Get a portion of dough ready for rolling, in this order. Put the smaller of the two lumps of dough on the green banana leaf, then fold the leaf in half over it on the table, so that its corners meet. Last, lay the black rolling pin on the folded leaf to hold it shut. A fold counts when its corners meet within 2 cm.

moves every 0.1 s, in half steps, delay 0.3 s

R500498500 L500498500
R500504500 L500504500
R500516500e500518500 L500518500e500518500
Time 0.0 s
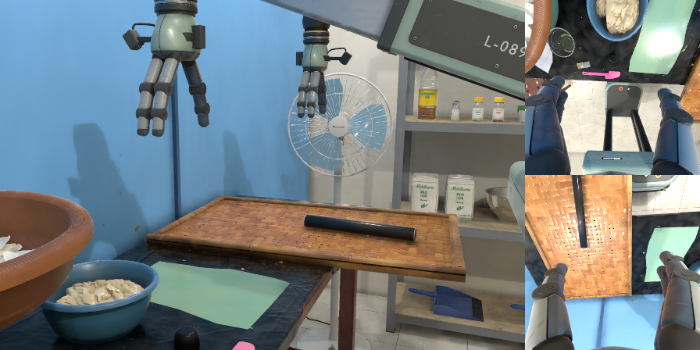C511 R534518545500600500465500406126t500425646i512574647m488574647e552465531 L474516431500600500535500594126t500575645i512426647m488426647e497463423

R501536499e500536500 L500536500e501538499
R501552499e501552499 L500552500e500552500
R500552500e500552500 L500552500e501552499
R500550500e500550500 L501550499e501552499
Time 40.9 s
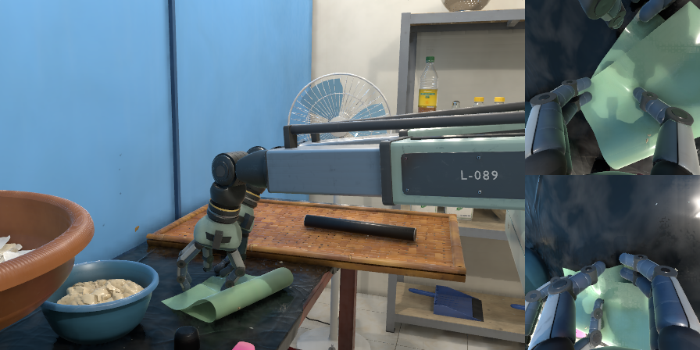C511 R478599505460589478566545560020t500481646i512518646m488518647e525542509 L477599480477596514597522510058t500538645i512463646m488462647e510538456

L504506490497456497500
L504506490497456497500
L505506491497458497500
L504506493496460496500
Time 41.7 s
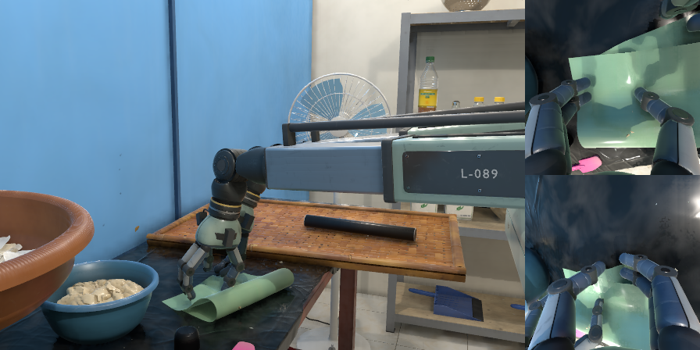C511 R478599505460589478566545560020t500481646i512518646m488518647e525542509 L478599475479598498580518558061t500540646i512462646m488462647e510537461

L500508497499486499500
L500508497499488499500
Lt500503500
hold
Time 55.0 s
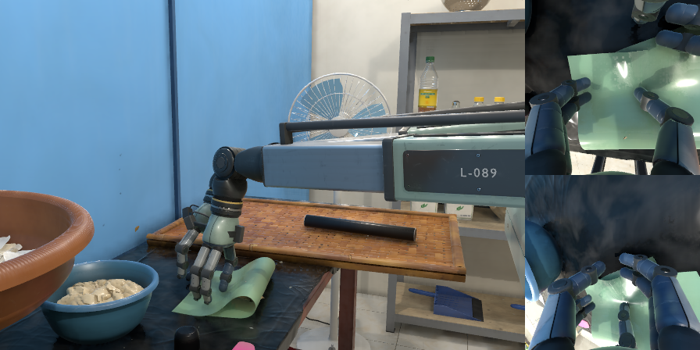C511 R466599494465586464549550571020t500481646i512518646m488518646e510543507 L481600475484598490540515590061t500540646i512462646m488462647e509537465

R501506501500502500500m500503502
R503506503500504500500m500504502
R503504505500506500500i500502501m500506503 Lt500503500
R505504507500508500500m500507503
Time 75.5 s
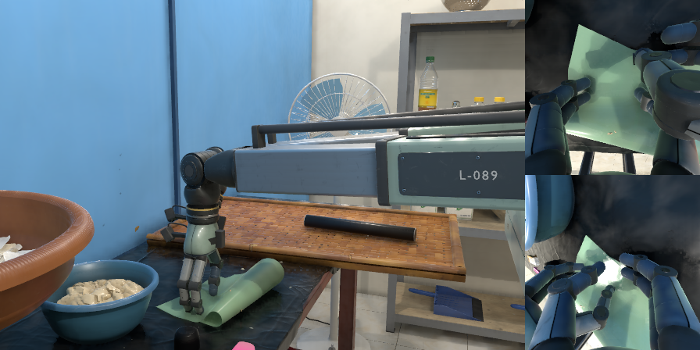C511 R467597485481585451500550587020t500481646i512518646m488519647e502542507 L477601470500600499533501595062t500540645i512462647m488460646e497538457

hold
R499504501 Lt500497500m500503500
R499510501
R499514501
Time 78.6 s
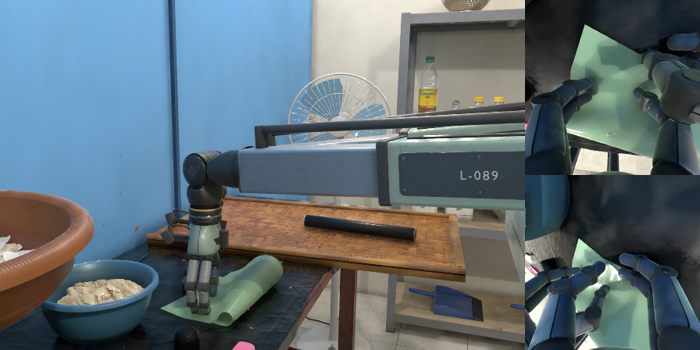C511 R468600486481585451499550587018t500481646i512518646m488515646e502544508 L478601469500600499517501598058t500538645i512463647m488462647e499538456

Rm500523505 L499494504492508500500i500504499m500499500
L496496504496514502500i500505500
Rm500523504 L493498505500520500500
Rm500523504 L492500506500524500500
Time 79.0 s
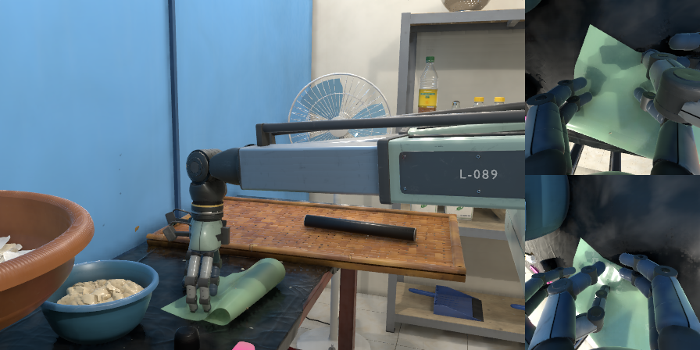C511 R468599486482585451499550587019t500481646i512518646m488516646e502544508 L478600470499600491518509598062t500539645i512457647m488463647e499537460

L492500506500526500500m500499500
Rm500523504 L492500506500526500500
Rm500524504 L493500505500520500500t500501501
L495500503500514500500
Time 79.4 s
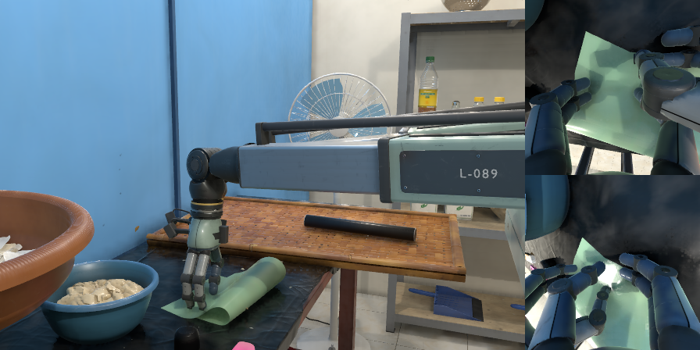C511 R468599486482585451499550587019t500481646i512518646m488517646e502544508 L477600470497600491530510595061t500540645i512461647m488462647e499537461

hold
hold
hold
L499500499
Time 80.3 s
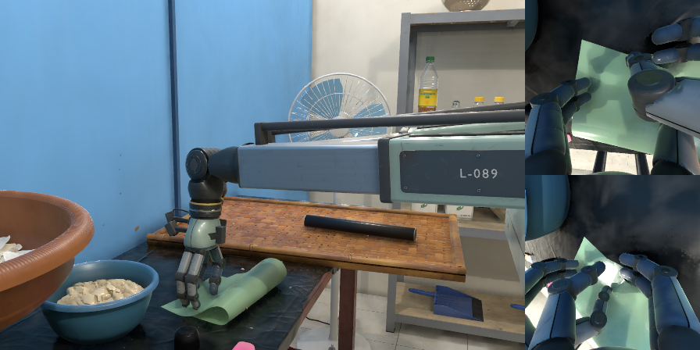C511 R468599486482585451499550587019t500481646i512518646m488518646e502544508 L476600471496600491542510590062t500540646i512461647m488461647e498537462

L499514499505500497500
L499514499507500495500
L499516499507500495500
L499516499505500497500
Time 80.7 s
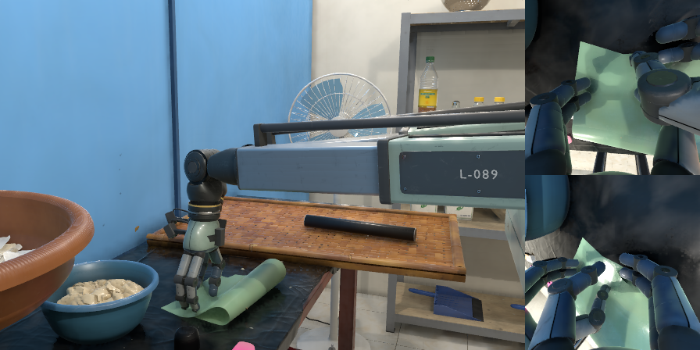C511 R468599486482585451499550587019t500481646i512518646m488518646e502544508 L476601470497600493542508590061t500540645i512461647m488461647e498537460

Lt500500501
R500512503 L499514499t500500501
R502514504 L500514500500498500500
L501514499500496500500t500500501
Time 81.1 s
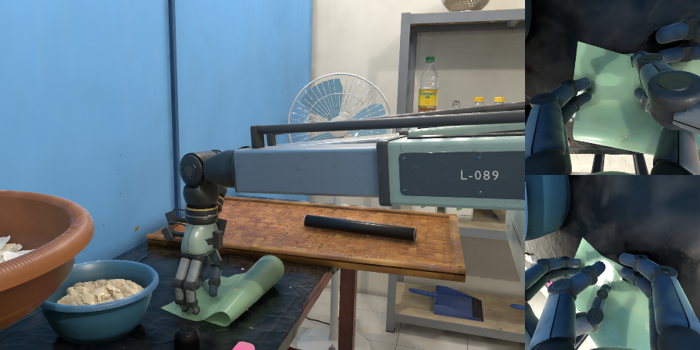C511 R468599486481585451499550587020t500481646i512518646m488518646e502544508 L476602470499600498542502591061t500540645i512462647m488462646e497538458

R500514506 L501514499499492499500
R502514507m500524505 L501514499499490499500
L501514499499490499500i500499500
L501514499499490499500
L501514499499492499500
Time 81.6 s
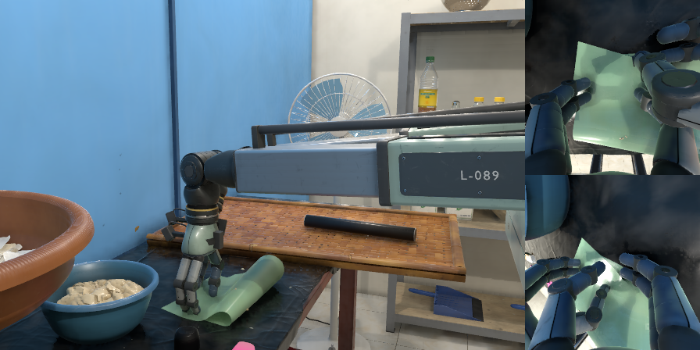C511 R468599486481585451499550587019t500481646i512518646m488518646e502544508 L476601470499600498540502592060t500540645i512462647m488462646e497538457

Rm500526504
Lm500498501
Rm500527504
Li500498501
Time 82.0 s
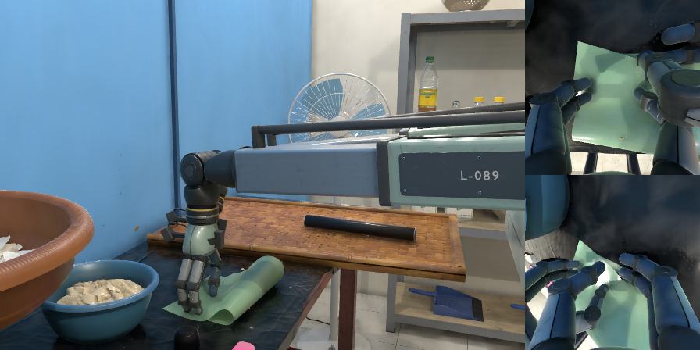C511 R468599486481585451499550587019t500481646i512518646m488516647e502544508 L476601470499600498536502593060t500540645i512462646m488462646e497538457

hold
Rm500528504 Lt500501501
hold
L499508499
Rm500529503 L499502499497496500500
L500498500i500498500m500497500
L499494501i500498500
Rm500529504 L497494503i500500499m500499500
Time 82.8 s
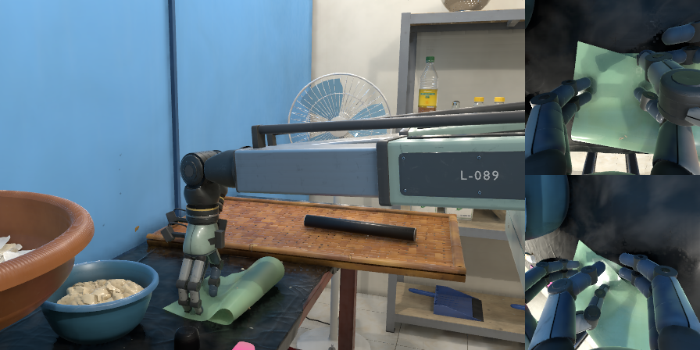C511 R468599486481585451499550587019t500481646i512518646m488516647e502544508 L476601470500600498535502594060t500540646i512462647m488462647e497538457

L496496504499500501500i500501500m500501500
L495502503
L496506502500500500500i500501500
L497510500501500499500t500499499m500501500
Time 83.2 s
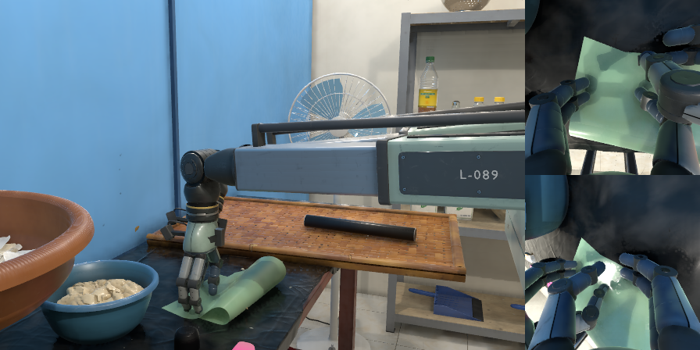C511 R468599487482585451499550587020t500481646i512518646m488518646e503544509 L476600470499600497533503594063t500541646i512460647m488459647e497537457

R501512501 L499512501
R500506503 L499512501
R502498504 L500510500500500500500
R502490507500504500500m500526504 L499510499t500499500
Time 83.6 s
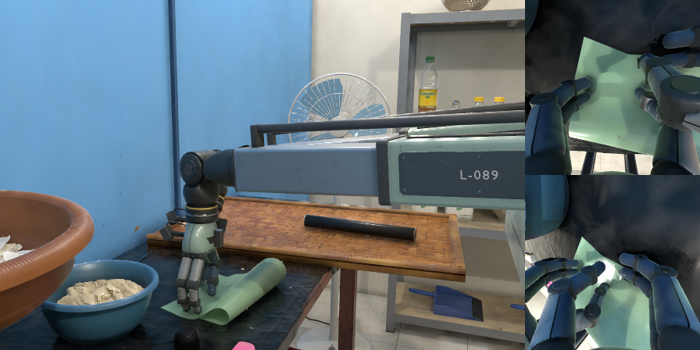C511 R468599487482585451499550587020t500481646i512518646m488519646e503544509 L476601470499600498534502594062t500540646i512461647m488460647e497537458

R504482514503512497500t500498500i500501500m500525503 Lm500501500
R508484518505522491500m500521502 Lm500501500
R511488521508530488500t500498500i500502500m500515500 L499510499500502500500t500498500
R513492522509536487500m500506500 L499510499500504500500i500499500
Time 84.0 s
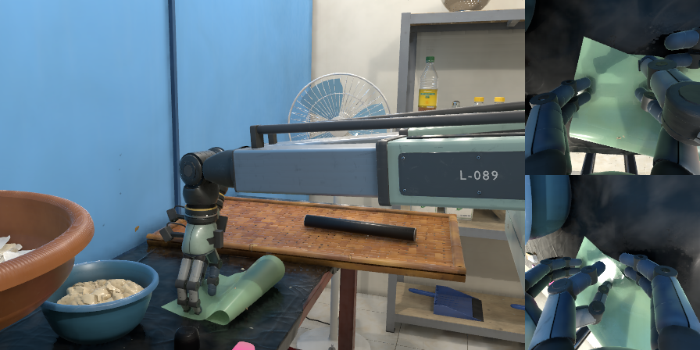C511 R468597487481585451501550587024t500481646i512518646m488527649e503543509 L476601470499600498534502594062t500541645i512462646m488461647e497538457

R514494520511540485500t500498500i500502500m500500499 L497510500500506500500m500502500
R514494520509540484500m500487498 L497508500499508499500
R512492519509540484500t500503499i500498500m500503498 L496508499499510499500t500497501
R512492519509540484500t500518495i500486497m500501497 L496508499499510501500
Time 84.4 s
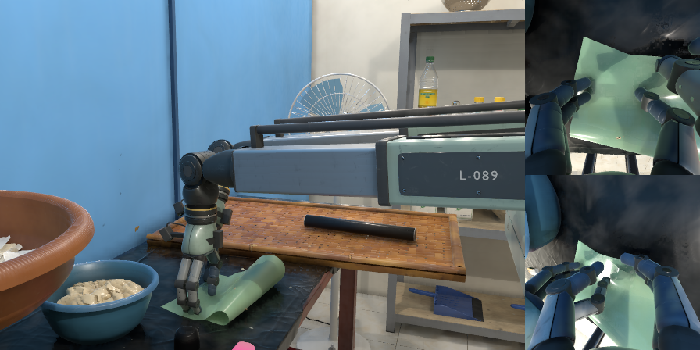C511 R470595491479589459521545587034t500479646i512519646m488542650e506539508 L476601470499600499535502594062t500541645i512462646m488461646e497538457

R514494518511538485500t500498500i500503500m500488498 L497510500499508501500
R514496518511538485500 L499510499499506501500
R514496518511538485500t500487502i500511501m500486499 L499510499m500502500
R515498516509540484500i500506501
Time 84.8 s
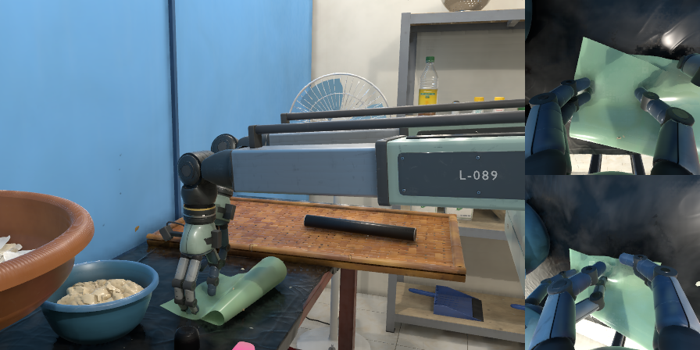C511 R473594495479593470547537580023t500486644i512514645m488539648e509536506 L475601471499600499541502591062t500540646i512461646m488461646e496538458

R518500516509540484500t500496500i500503500m500499499
R521504516509540484500
R522506514511538485500t500498500i500502500m500501500
R522506512511538485500 Lm500503500
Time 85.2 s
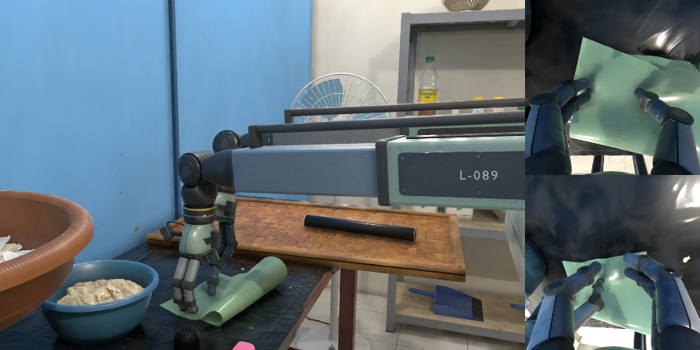C511 R476594498482596481568527568031t500475645i512523646m488524646e510533503 L475601471499600499542501591062t500540646i512461646m488461646e496538457

R523506510509538484500t500498500i500502500m500502500
R523508510509538484500
R522508512509540484500t500498500i500502500m500502500
R522508512509540484500 Lt500497500i500500501
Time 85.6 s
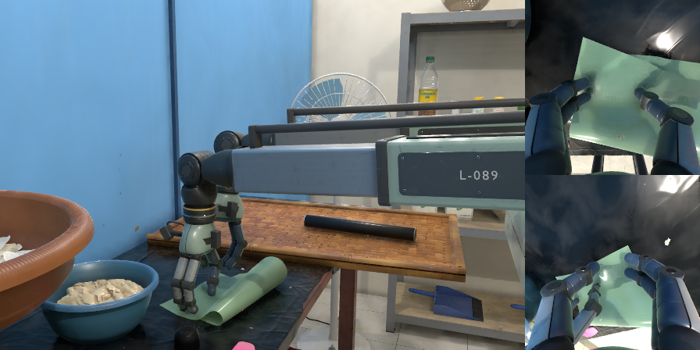C511 R480595501487599491585516550034t500473645i512525646m488525646e511533500 L475601471499600499542501591062t500540646i512461646m488461646e496538457

R521508513511538485500i500502500m500502500
R518508510509532487500
R515506508507526490500 Lm500503501
R507502504504516493500
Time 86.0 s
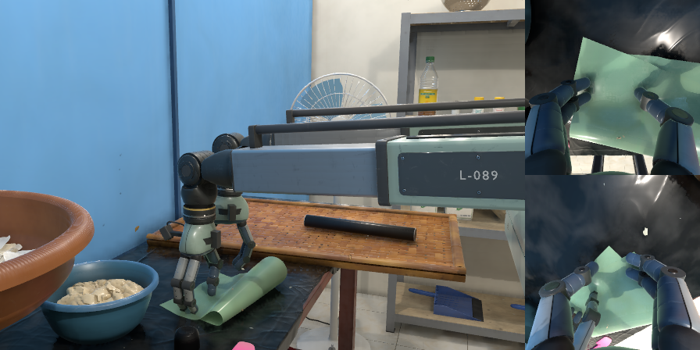C511 R484596503496600498596505528038t500472645i512527646m488527646e511533498 L475601471499600499542501591061t500540646i512461647m488461646e496538457

R504500501
hold
Lm500501500
Li500500499
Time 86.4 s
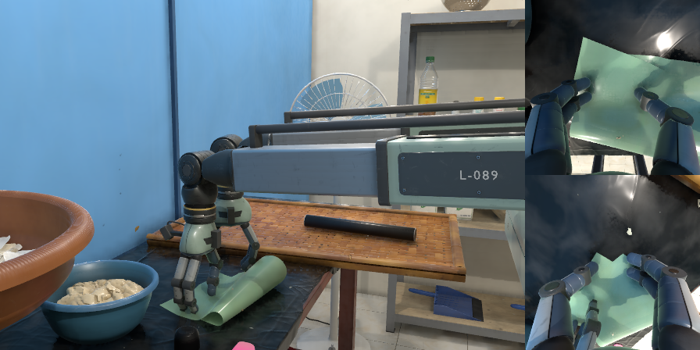C511 R487597505502600503599498513039t500471645i512528646m488528646e510534497 L475601471499600499542502591061t500540646i512461647m488462647e496538458

hold
R501502499500508500500
R505506497500514500500
R505512497500512500500 Lm500501500
R504514498
R500516500
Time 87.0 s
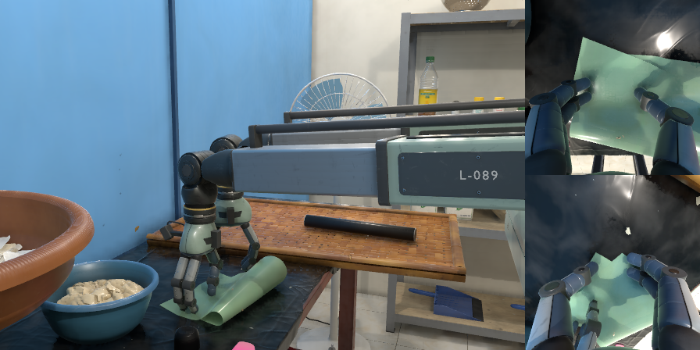C511 R487598505502600503599498510039t500471645i512528646m488528646e510534496 L475601471499600499542502591061t500540646i512462646m488462647e496538458

R500514500
R500512500
R500510500
hold
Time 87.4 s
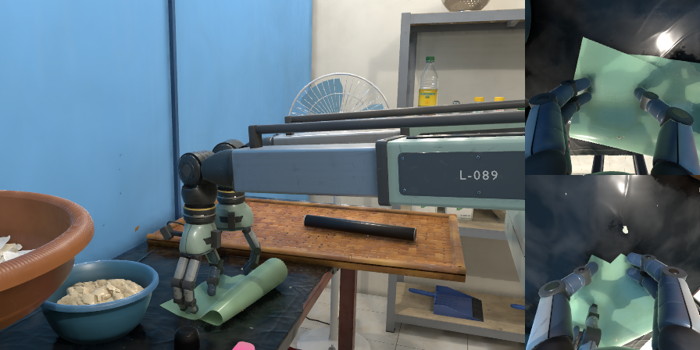C511 R488600504502600503600498507039t500471645i512528646m488528646e511537496 L475601471499600499542502591061t500540646i512461646m488462647e496538458

R500508500 Lm500501500
Rm500500501 Lm500501500
Rt500499501m500499501 Lm500501500
Lm500500501
Lm500500501
Lm500500501
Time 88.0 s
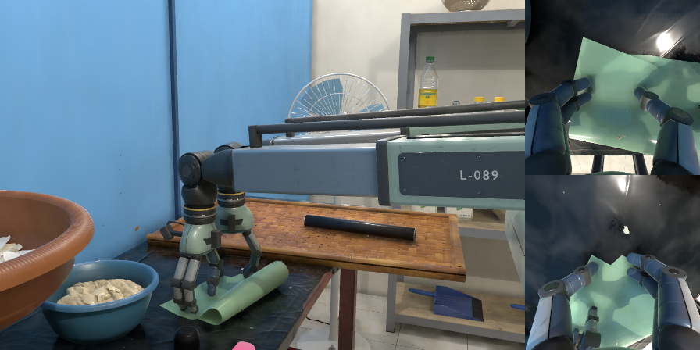C511 R488601504502600502600498507039t500471645i512528646m488528647e511538496 L475601471499600499542501591061t500540646i512461646m488462646e496538458

Lm500499500
Lm500499500
R500508500500500500500 Lm500499500
R500504500500500506500 Lt500498500m500499500
R500502500502500510500 Lm500500501
R500502500502500504500t500499500 Lm500500501
R497506500500500497500 Lm500500501
R497506500500500494500t500500499
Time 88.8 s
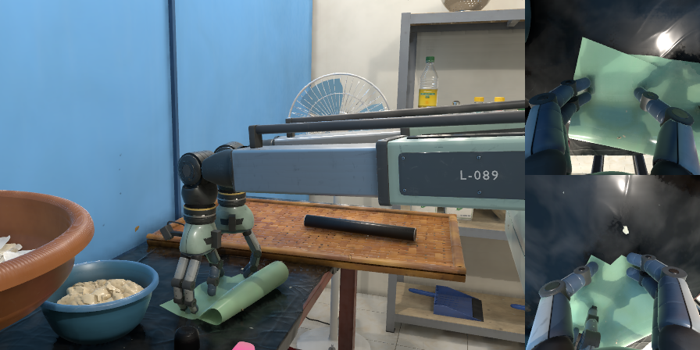C511 R488601504501600502600499507039t500471646i512528646m488528647e512538496 L475601471499600499542502591061t500539645i512461646m488461646e496538458

Rm500501500
Rt500501500 Lm500499500
hold
Rm500501501
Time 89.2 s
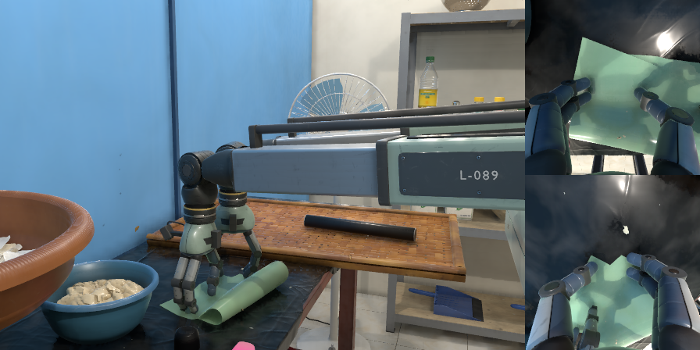C511 R488601504500600502600499507040t500470646i512528646m488528647e512538496 L475601471499600499542502591061t500540645i512461646m488462647e496538458

R500504500501500501500
R500506500503500503500
R500506500503500505500
hold
hold
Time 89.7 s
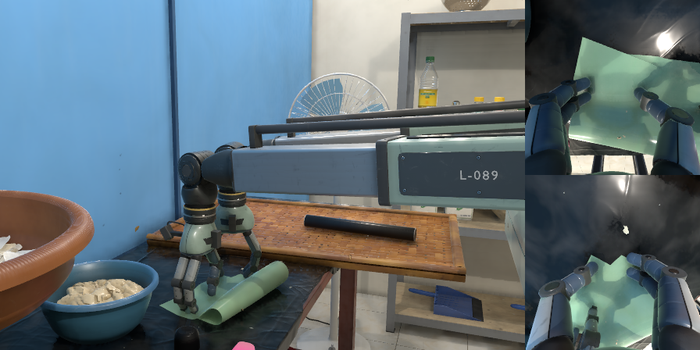C511 R488601504500600503600499507040t500471646i512528646m488528646e512538496 L475601471499600499542502591061t500540645i512461646m488461646e496538458

R500506500501500501500
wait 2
R497508500 L500506500493502502500
R497508500501500499500t500501500m500501501 L501502501489500503500
R496508502501496499500t500505499i500496500m500497500 L503502503489496503500t500499500
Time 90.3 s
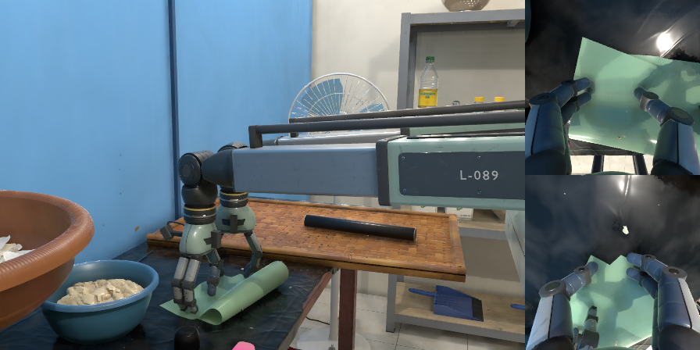C511 R488601504499600504600501507039t500471646i512528646m488527646e513538495 L475601471499600499542502591061t500540645i512461646m488461646e496538458

R495506503501490499500t500511497i500492498m500492499 L503504500493492502500
R495506503500486500500t500519494i500486497m500486497 L503504497496490502500m500501500
R495506503501484501500t500524490i500481494m500480494 L503506497497490500500
R495504503501484501500t500518493 L504506498497490500500
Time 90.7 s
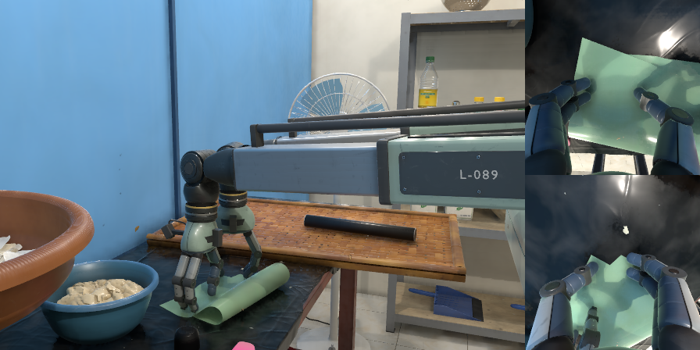C511 R488601504500600504600500507038t500472645i512528646m488527646e512538495 L475601471498600495542506591060t500539645i512461646m488461647e497537460

R495502503501486501500t500509497i500492498m500490498 L504506498497490500500t500501501
R496500502500490500500t500482508i500513505m500512505
hold
Rm500514504
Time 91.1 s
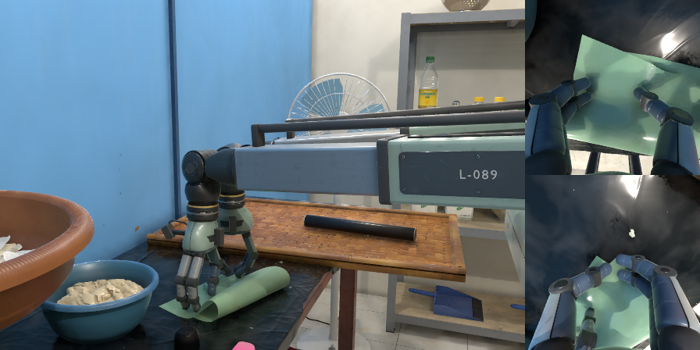C511 R487602505499600505599500517000t500494638i512510642m488511641e511538495 L476601471498600494536506593060t500539645i512461646m488461647e497537460

Rt500490503i500507502m500513504 Lt500502501
R500500500t500492502i500504501m500511503 L500500500500500500500
Rt500492502i500504501m500510503
Rt500493502i500502501m500510503
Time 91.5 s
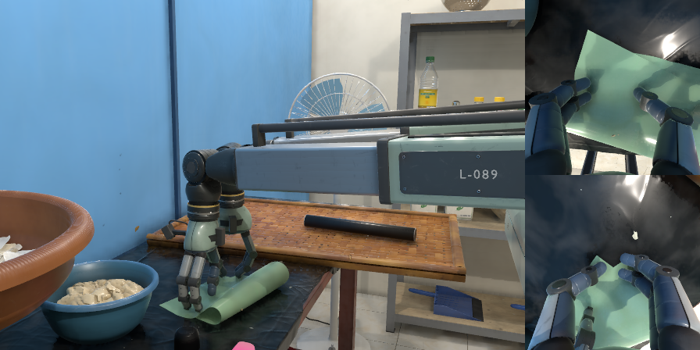C511 R486601505499600505598500521019t500482644i512520646m488517645e511538496 L476601471498600494533507594060t500539645i512461646m488462647e497537460

R500502500t500494501i500499500
Rm500508502
Lt500501500m500499500
hold
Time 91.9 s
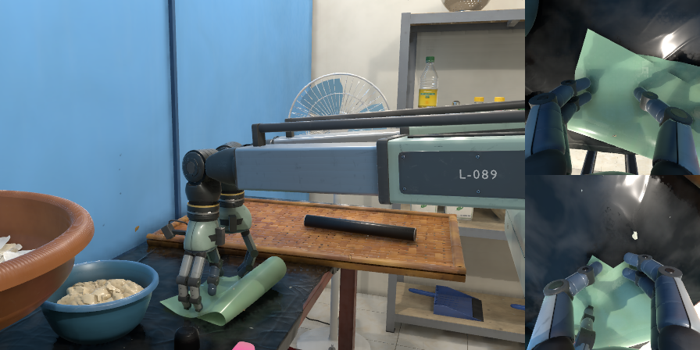C511 R486601505499600505598500521029t500477645i512524647m488522646e511538496 L476601471498600494533506594061t500540646i512461646m488462647e498537460

Rm500507502 Lt500501499
R500500500
R500492500t500498501
R503484500499500504500t500502499i500497499m500499500
R508480497492500512500t500510497i500493498m500491497
R512482492487498521500t500519494i500487496m500483495 Lt500499500
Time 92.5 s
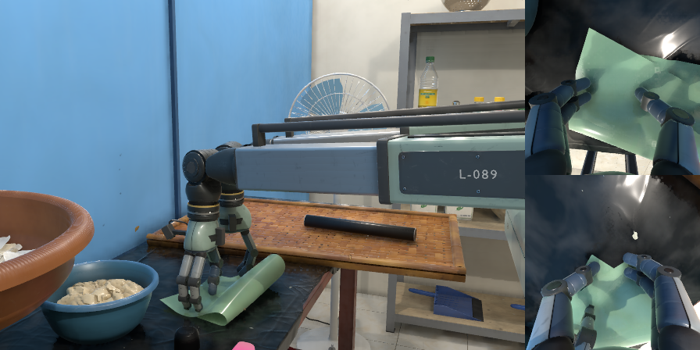C511 R486601505499600505598500521034t500473646i512523647m488525647e511537496 L476601471498600494533506594062t500541645i512461646m488461647e498537460

R514486491482498529500t500503500i500499500m500496499
R516488491479498535500t500498501i500501501m500500501
R518490489478498537500t500501500i500497500m500498500
R519490490476498535500t500499501i500501501m500501501
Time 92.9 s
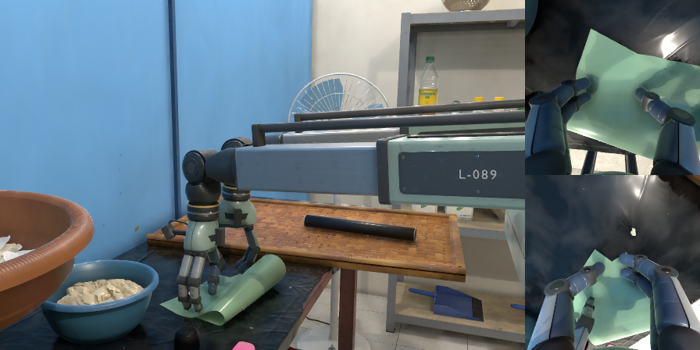C511 R487598504491600499597509521014t500484643i512515645m488517645e515535497 L476601471498600494533506594062t500541645i512461646m488461647e498537460

R518492489476496535500t500509498i500494498m500494498 Lt500498501
R516492491479498532500t500498502i500501501m500501501
R514492491483498528500t500506498i500494498m500494498
R511494494487498521500t500499501i500501501m500501501
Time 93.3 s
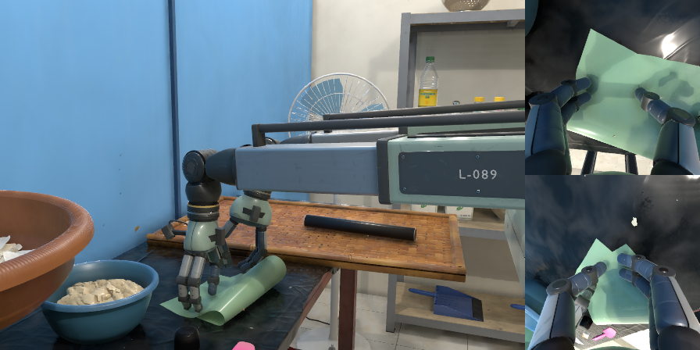C511 R490596502469594485592533519016t500483644i512515646m488517646e530536501 L476601471498600494533506594062t500541645i512461646m488461647e498537460

Rt500507498i500495499m500495499
Rt500497502i500504502m500502502 Lt500499500
hold
Rt500495502
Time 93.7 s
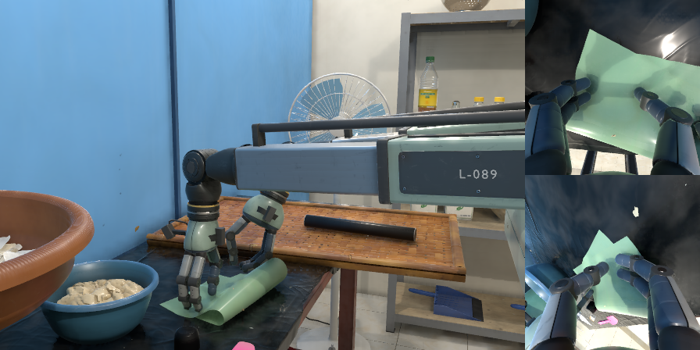C511 R492595500455586475585549517010t500486644i512512645m488514645e542539505 L476601471498600494533506594061t500540646i512461646m488461647e498537460

Lm500501500
R497500503m500501500 L499500499
R493502507497498500500 L497500500t500499499
R493506510492496500500 L496500499
R496510510487494499500
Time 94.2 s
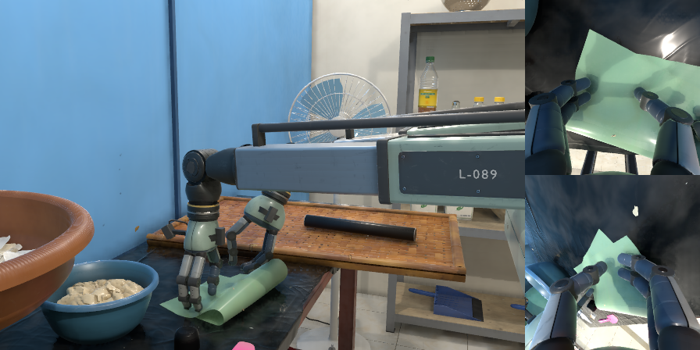C511 R492595500454585475585550516014t500484645i512515647m488515647e543539505 L476601471498600494533506594061t500540646i512461646m488461647e498537460

R499512507489494498500 L497500500497500503500
R499512501 L500498503492500509500
R500512500 L502498504488506513500t500501500
R501510499 L499498504488516511500t500501501
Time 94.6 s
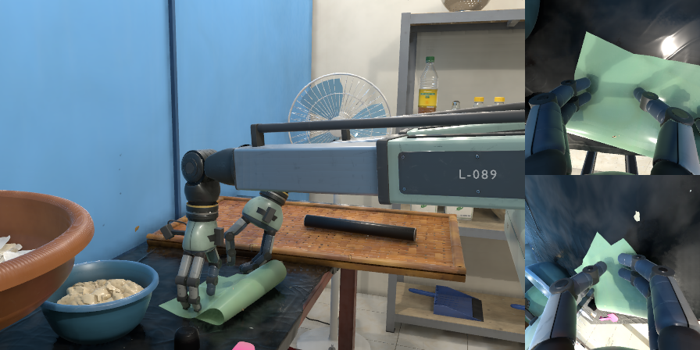C511 R491596502455584470585551516015t500483645i512516647m488516647e541541509 L475601471498600494533506594060t500539645i512461646m488461647e497537460

R500508500 L496500507489528509500t500498501i500502501m500502500
L492500512489544509500t500494500i500505500m500505500
L491500516491554510500t500488498i500510499m500510499
L492502517492560509500t500480495i500516497m500516497
